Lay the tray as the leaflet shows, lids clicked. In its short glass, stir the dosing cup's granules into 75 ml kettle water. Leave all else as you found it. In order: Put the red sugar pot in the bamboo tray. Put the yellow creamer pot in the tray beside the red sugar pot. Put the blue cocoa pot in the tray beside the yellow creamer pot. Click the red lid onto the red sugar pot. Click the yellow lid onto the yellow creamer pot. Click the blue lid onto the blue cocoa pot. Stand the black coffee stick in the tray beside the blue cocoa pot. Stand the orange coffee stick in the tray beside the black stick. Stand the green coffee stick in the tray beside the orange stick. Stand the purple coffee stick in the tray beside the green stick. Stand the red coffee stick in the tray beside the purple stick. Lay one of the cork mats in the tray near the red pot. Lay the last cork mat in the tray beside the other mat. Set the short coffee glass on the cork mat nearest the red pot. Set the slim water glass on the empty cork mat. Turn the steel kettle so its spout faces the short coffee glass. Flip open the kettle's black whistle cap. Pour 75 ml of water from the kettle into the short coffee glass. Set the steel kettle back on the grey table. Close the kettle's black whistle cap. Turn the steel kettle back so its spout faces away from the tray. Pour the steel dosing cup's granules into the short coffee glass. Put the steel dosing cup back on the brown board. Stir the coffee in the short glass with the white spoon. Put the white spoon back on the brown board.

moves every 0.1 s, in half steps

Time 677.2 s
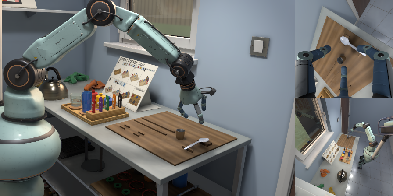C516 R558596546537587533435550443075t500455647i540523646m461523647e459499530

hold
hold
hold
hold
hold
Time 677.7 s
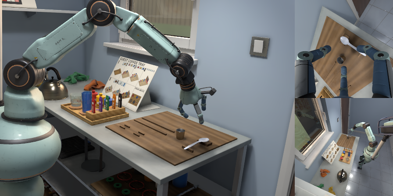C516 R558596546537587533435550443075t500455647i540523646m461523647e459499530

hold
hold
hold
hold
hold
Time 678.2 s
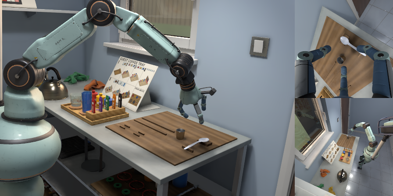C516 R558596546537587533435550443075t500455647i540523646m461523647e459499530

hold
hold
hold
hold
hold
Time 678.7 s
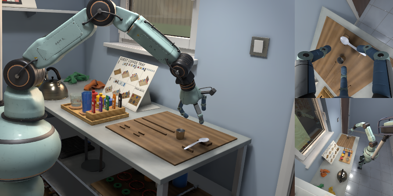C516 R558596546537587533435550443075t500455647i540523646m461523647e459499530

hold
hold
hold
hold
hold
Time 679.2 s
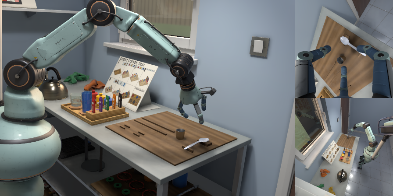C516 R558596546537587533435550443075t500455647i540523646m461523647e459499530

hold
hold
hold
hold
hold
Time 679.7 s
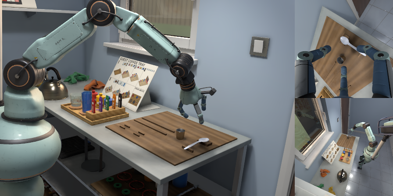C516 R558596546537587533435550443075t500455647i540523646m461523647e459499530

hold
hold
hold
hold
hold
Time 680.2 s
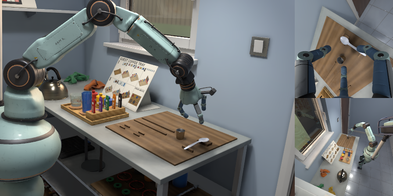C516 R558596546537587533435550443075t500455647i540523646m461523647e459499530

hold
hold
hold
hold
hold
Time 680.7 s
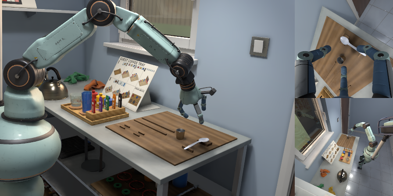C516 R558596546537587533435550443075t500455647i540523646m461523647e459499530

hold
hold
hold
hold
hold
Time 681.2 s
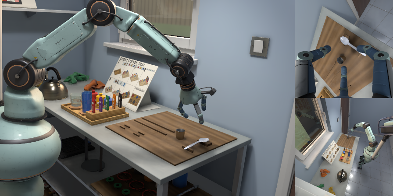C516 R558596546537587533435550443075t500455647i540523646m461523647e459499530

hold
hold
hold
hold
hold
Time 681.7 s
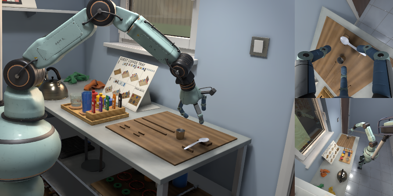C516 R558596546537587533435550443075t500455647i540523646m461523647e459499530

hold
hold
hold
hold
hold
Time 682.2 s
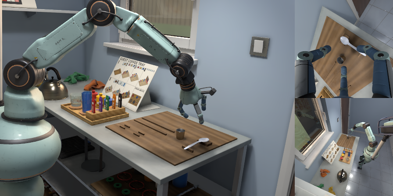C516 R558596546537587533435550443075t500455647i540523646m461523647e459499530

R519490452
R539480406
R549478385
R549480387
R548478389
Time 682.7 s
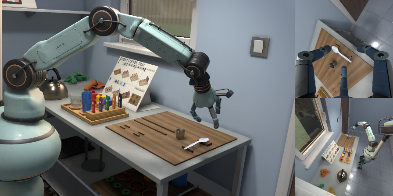C516 R568591521537587533434550443075t500455647i540523646m461523647e465506519

R543480399
R528488433
hold
hold
hold
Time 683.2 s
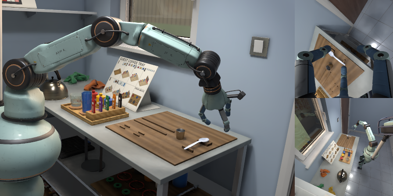C516 R573589510537587533434550443075t500455647i540523646m461523647e468515511

R500500500
hold
hold
R500500500
hold
